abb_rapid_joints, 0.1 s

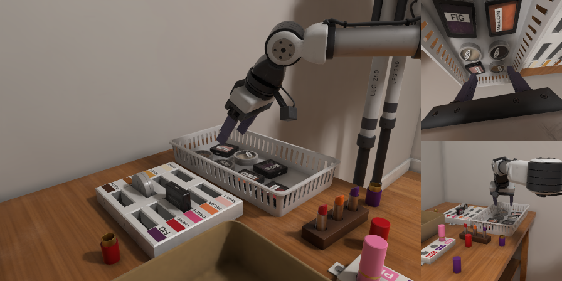R joints -31 91 91 99 -104 -60 24, 738 -280 88, 1 -52 -85, 100 4 -1, 66. Torso joints 575. Camera 1246 111 316, -69 -63 -36, -66 75 -3
MoveAbsJ [-31.1,91.3,90.6,98.7,-104.0,-60.2,23.7], vmax, fine, tool0;
g_MoveTo 66.4;
Set_torso [574.7];

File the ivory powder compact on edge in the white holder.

MoveAbsJ [-34.1,86.1,88.1,100.9,-109.6,-63.7,39.6], vmax, fine, tool0;
Set_torso [573.8];
